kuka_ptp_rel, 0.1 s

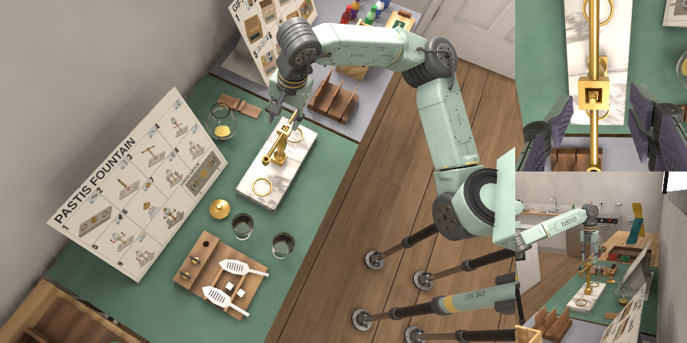R joints 60 111 -70 92 -67 109 -42, 700 -81 239, -1 0 -100, 99 -15 -1, 51. Torso joints 618. Base. Camera 625 422 961, 11 -42 -90, -94 -34 4

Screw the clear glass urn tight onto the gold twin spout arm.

PTP_REL {A1 -3.16, A2 0.07, A3 -1.41, A4 -5.57, A5 -1.58, A6 0.96, A7 -5.17}
GRIP(91.5)
